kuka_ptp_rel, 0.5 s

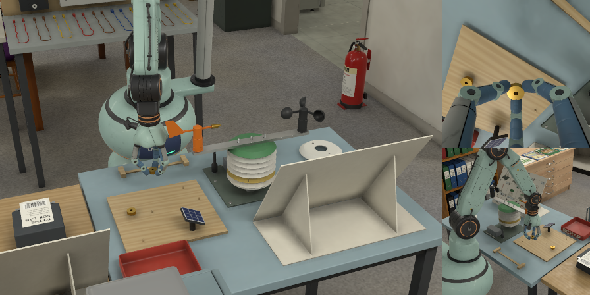R joints 16 15 129 7 27 -112, 333 -99 91, 0 1 -100, 0 100 1, 20, tips 0 -18 146, 16 9 146, -15 9 146. Torso joints 260. Base. Camera 1753 -447 979, -81 32 -49, 37 93 0

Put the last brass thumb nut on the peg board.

PTP_REL {A1 4.95, A2 10.38, A3 -3.57, A4 3.35, A5 -6.33, A6 -5.65}
GRIP(5.2)
